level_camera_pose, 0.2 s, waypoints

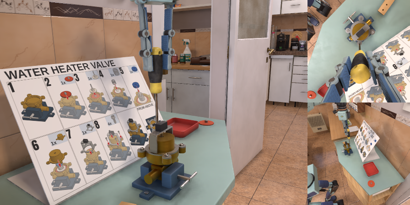R 6 45 583, 0 100 0, -87 0 -49, 33. Base. Camera 1157, -1 23 97, 100 3 0
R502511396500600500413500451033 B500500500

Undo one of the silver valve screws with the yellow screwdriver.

R501511395500600500400500498023
